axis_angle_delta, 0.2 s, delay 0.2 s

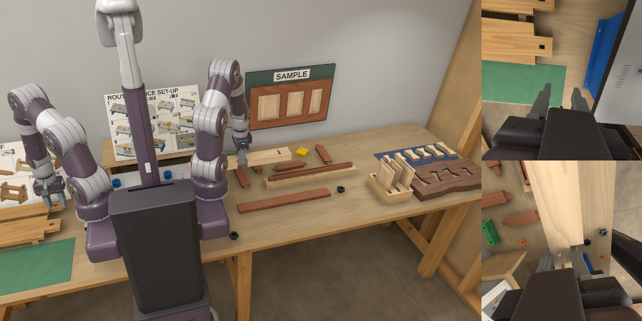R 313 -366 270, 0 -2 -100, -100 1 0, 34. L 293 381 201, 0 1 -100, -8 -100 -1, 42. Base. Camera -864 -37 1173, 77 -22 -60, -26 -96 1

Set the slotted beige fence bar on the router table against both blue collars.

right position: 2.3 9.9 0.1; rotation: 0.92 -0.04 0.39 1.2; gripper: 0.0
left position: 0.0 0.0 0.0; rotation: -0.88 -0.47 0.01 0.1
